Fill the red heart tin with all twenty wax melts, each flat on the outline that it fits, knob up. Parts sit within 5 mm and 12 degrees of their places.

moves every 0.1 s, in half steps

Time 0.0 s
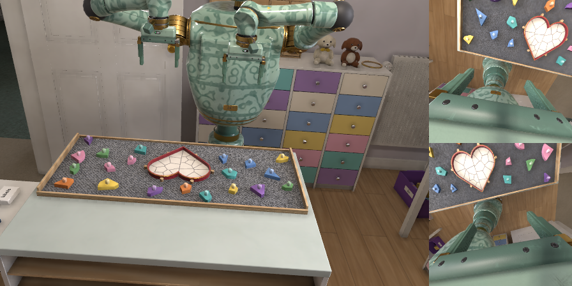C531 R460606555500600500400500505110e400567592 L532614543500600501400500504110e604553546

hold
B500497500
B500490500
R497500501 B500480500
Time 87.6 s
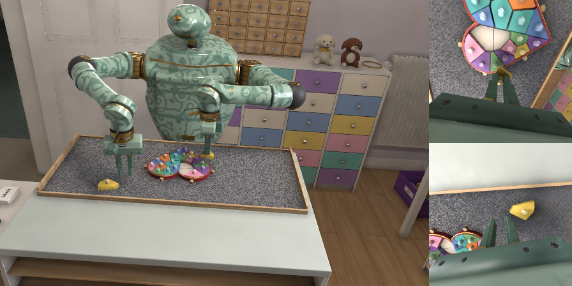C531 R438671480500600500401500488020e399608539 L502669515502600501500499600013e575617532

R422508476499490502500 L392506475498426503500
R439510481499492502500 L417504480499442502500
R462508490 L450502487499462502500
R484504496 L478502494500482504500
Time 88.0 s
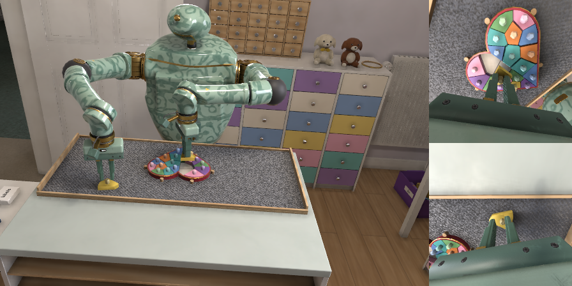C531 R426673477499600500401499483020e394611541 L486670512502600501464500593013e558613528

L496500500
hold
R501498503
R499504506 L500508500
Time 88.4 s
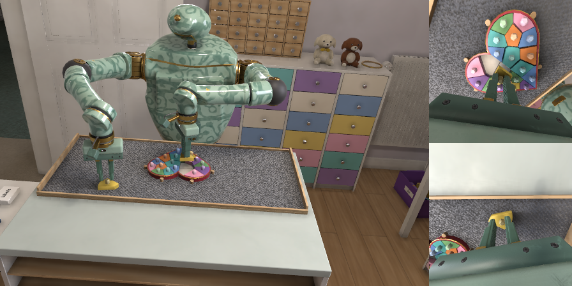C531 R426673477499600500401499483020e393611541 L486670512500600501463499593013e558613528

R498518512 L502524501
R497526517 L502534501
R498526515 L500532500
R499518511 L499524506
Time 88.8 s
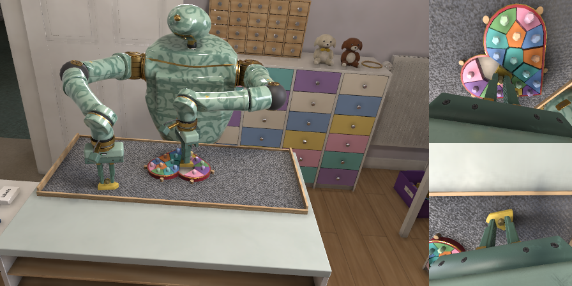C531 R426679480499600500401499483020e391613542 L486677512500600501463499593013e558617527

L499516511e501518498
L499508511
hold
hold
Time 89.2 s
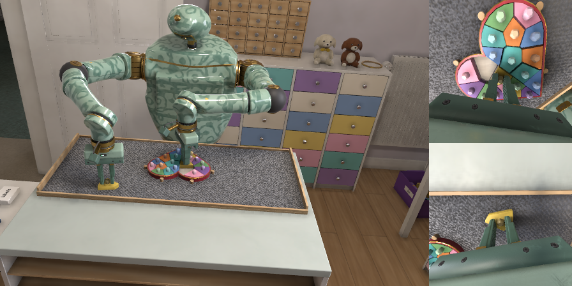C531 R426679480499600500401499484020e390614542 L486678514500600501463499593013e558620527

hold
R501498503500500500489 L499498502500500500510
L499500502500500500507
hold
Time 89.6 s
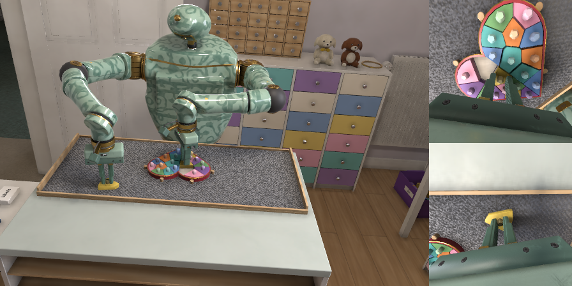C531 R426679480499600500401499484013e390614542 L486678514500600501463499593020e558620527

R500500500
R500484500 L502484501
R500456500 L502458501
R512442507500496500500 L512448502
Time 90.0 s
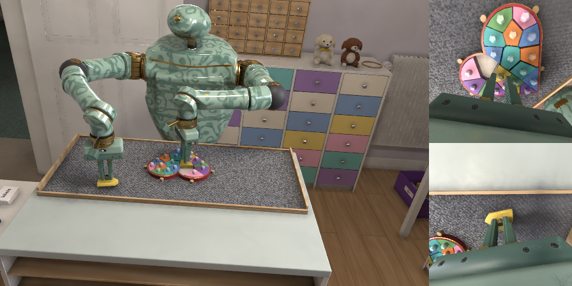C531 R426673480499600500401499483013e390612542 L486673513500600501464499593020e558617527

R536454518500488500500e514468499 L532460504
R565472528500480500500 L563470503
R592484536500472500500 L590466503
R609488544500466500500 L605460505
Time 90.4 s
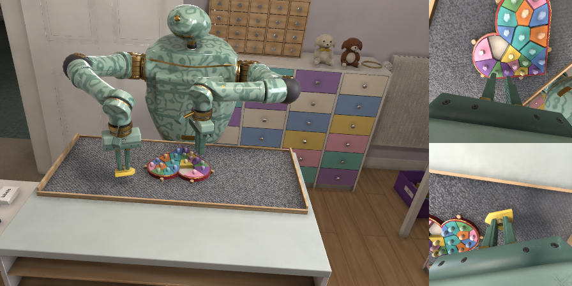C531 R441668486499600499406499467013e394607542 L501666514500600501463499593020e570612531

R614492546500462500500 L610460505
R614496546500462500500 L610466505
R614500546500464500500 L608470504
R614504546501464498500 L610472505
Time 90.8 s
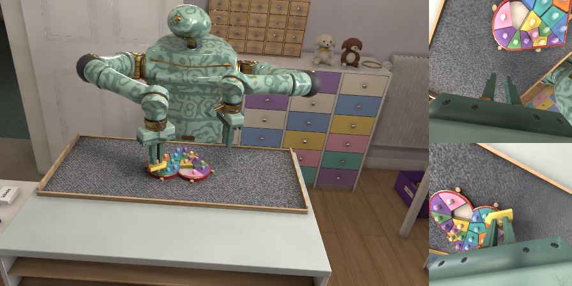C531 R466668495499600499418498443013e406605537 L524659514499600501463499593020e589609540

R612506545501464498500 L610476505
R599508540500468500500 L598480505
R578508533500474500500 L576486504
R548506521501484498500 L547490502
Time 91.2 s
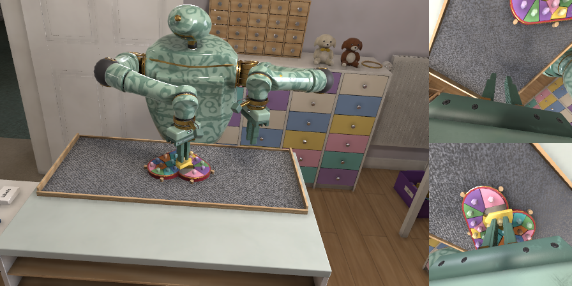C531 R486669502499600500432499426013e421607534 L542655514499600501463499593020e603610552

R520502509 L521496500
hold
hold
hold
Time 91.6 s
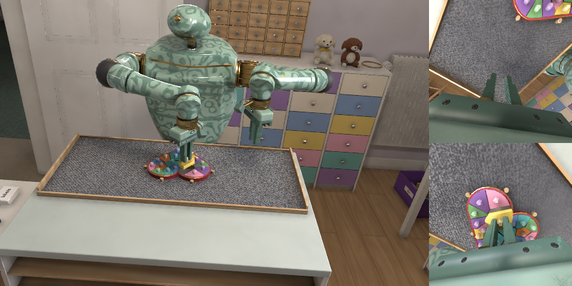C531 R487670503499600500433499426013e423607534 L544655514500600501463499593020e604610553

R499514502500500516500 L499498502
R502526501499500530500
R504524500499500522500
R502514501500500509500
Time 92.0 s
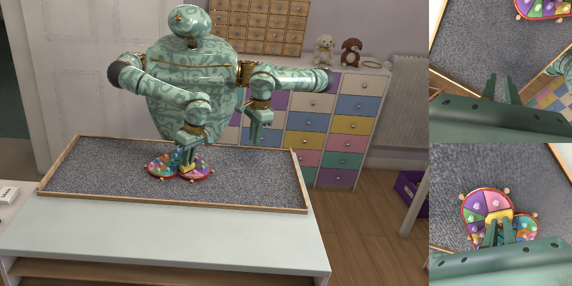C531 R487674502485599500434490425013e431608534 L544655514500600501463499593020e604610553

hold
R501502503
hold
R501504503499500497500
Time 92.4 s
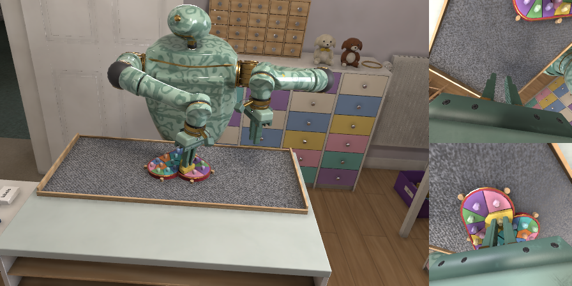C531 R487675503485599500434490425013e432608534 L544655514500600501463499593020e604610553

R497508501500500484500
R495512501500500472500
R496512500498500478500
R497508501
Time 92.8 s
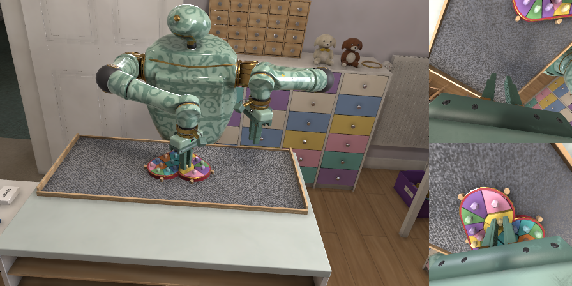C531 R486678503499600499433499425013e423612533 L544654514500600501463499593020e604610553

R502504501
R500502500500500500500
hold
hold
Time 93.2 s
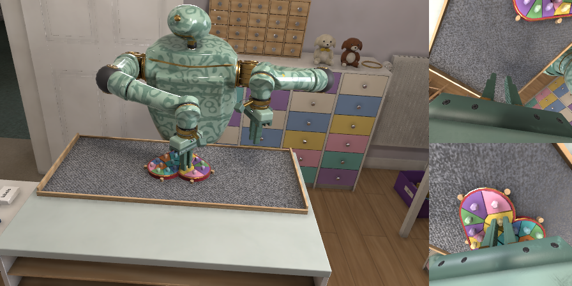C531 R487678503499600499433499425013e423612533 L544654514500600501463499593020e604610553

R501500503500500500510
R501500503500500500507
hold
hold
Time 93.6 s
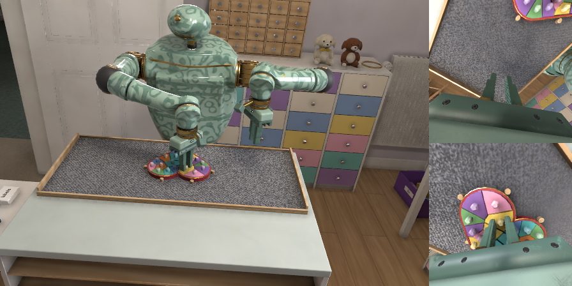C531 R487678503499600499433499425020e422612533 L544655514500600501463499593020e604610553

R500494500
R500470500
R496448502
R479450509
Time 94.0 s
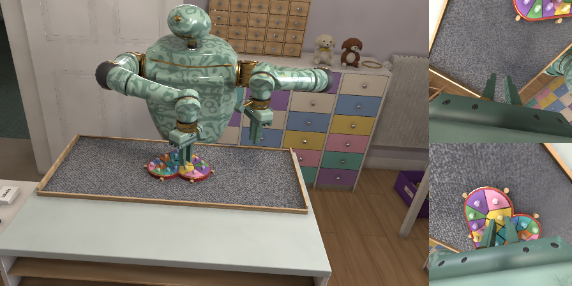C531 R486671503499600499433499425020e422609534 L544655514500600501463499593020e604610553

R456464516
R429464524e430466518
R409456531e411462527
R398454534e401464536
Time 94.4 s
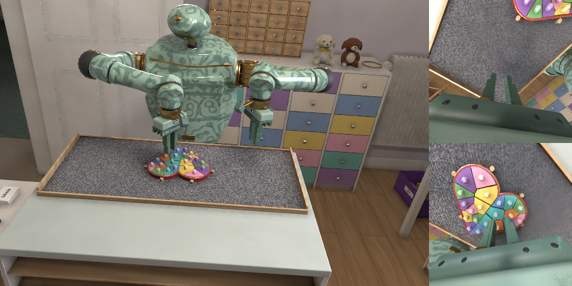C531 R470663508500600499433499425020e408602538 L544654514500600501463499593020e604610553

R398458534
R398464534
R401470533
R417476529
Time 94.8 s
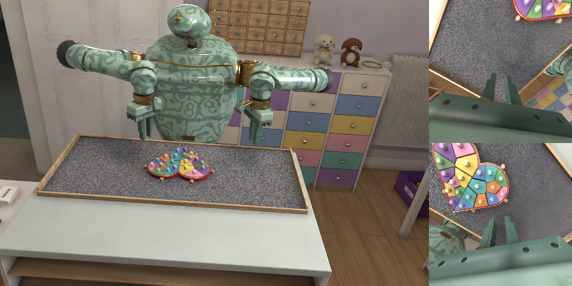C531 R450656516500600499433499425020e388598548 L544655514500600501463499593020e604610553

R441482522
R468492512
hold
hold
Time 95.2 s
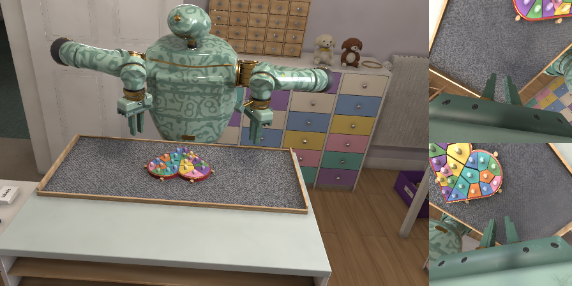C531 R444654518500600500433500425020e381597553 L544655514500600501463499593020e604610553

hold
hold
hold
hold
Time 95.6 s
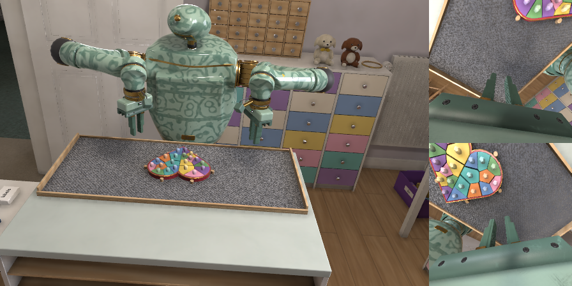C531 R444654518500600500433500426020e381597553 L544655514500600501463499593020e604610553

hold
hold
hold
hold
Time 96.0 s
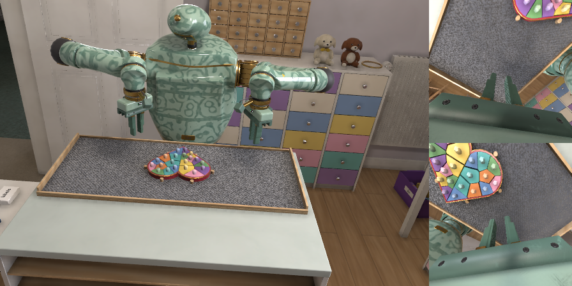C531 R444654518500600500433500426020e381597553 L544655514500600501463499593020e604610553

done
